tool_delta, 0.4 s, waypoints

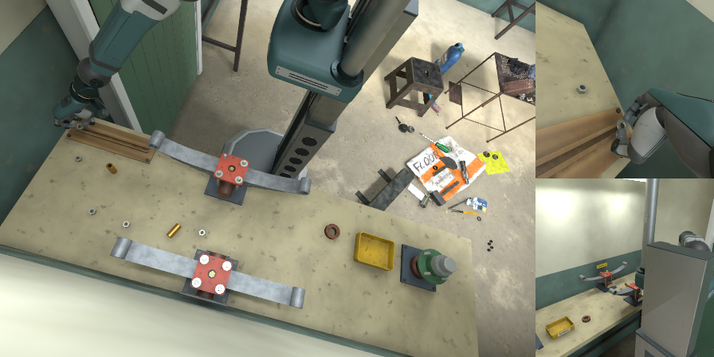R -434 842 473, 0 100 0, -95 0 -31, 8, tips 18 30 107, 18 63 108, 7 44 66. Base. Camera 866, 19 91 37, 98 -21 0

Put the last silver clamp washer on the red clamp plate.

R535443408499500494498t500502499i500496499m500500501 B500500500
